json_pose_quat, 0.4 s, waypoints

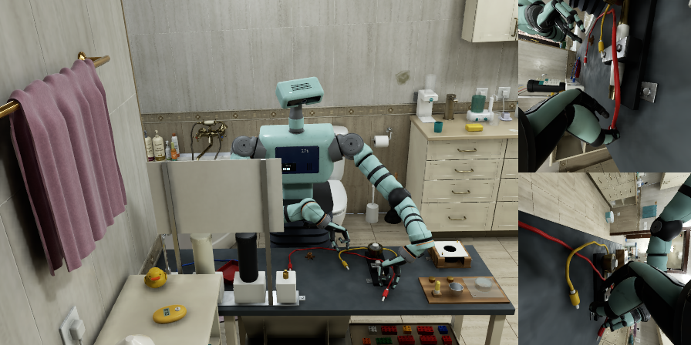R 390 169 71, 55 23 -80, -39 92 0, 14, tips 13 21 105, 13 58 105, 5 37 62. L 568 308 31, 47 -16 -87, 33 94 0, 14, tips 13 -20 104, 13 -58 105, 6 -36 62. Base. Camera 1912 -22 1089, -91 -7 -41, -5 100 -5
{"right": {"position": [0.390, 0.169, 0.071], "rotation": [0.309, -0.188, 0.930, 0.062], "gripper": 0.014, "thumb": [0.013, 0.021, 0.105], "index": [0.013, 0.058, 0.105], "middle": [0.005, 0.037, 0.062]}, "left": {"position": [0.568, 0.308, 0.031], "rotation": [0.256, 0.161, 0.952, -0.042], "gripper": 0.014, "thumb": [0.013, -0.020, 0.104], "index": [0.013, -0.058, 0.105], "middle": [0.006, -0.036, 0.062]}, "base": [0.000, 0.000, 0.000]}

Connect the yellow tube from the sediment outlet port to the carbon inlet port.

{"right": {"position": [0.389, 0.170, 0.071], "rotation": [0.310, -0.188, 0.930, 0.063], "thumb": [0.013, 0.021, 0.104]}, "left": {"position": [0.503, 0.328, 0.088], "rotation": [0.262, 0.149, 0.953, -0.041], "index": [0.013, -0.058, 0.106]}}
